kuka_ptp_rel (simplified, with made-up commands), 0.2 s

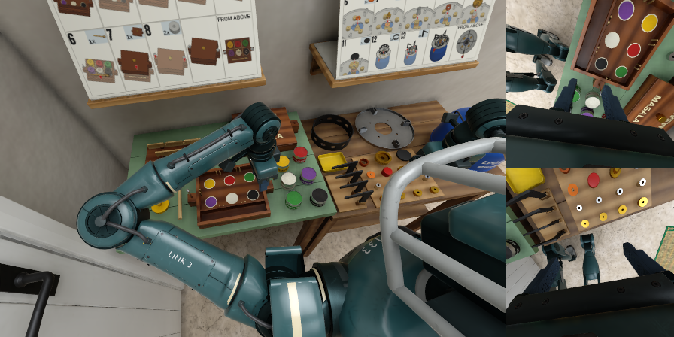R joints 108 57 -81 128 -67 102 -105, 320 -201 154, 0 0 -100, 0 -100 0, 110. L joints 131 61 -108 124 116 -96 -14, 339 242 162, -1 1 -100, 97 26 0, 44. Torso joints 235. Base. Camera 33 263 686, 54 -1 -84, -6 -100 -3

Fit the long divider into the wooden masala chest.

R: PTP_REL {A1 0.00, A2 -0.12, A3 -0.02, A4 -0.08, A5 -0.01, A6 0.02, A7 0.04}
L: PTP_REL {A1 -0.53, A2 0.22, A3 -0.87, A4 -3.21, A5 -3.31, A6 -5.32, A7 -4.89}
L: GRIP(23.1)
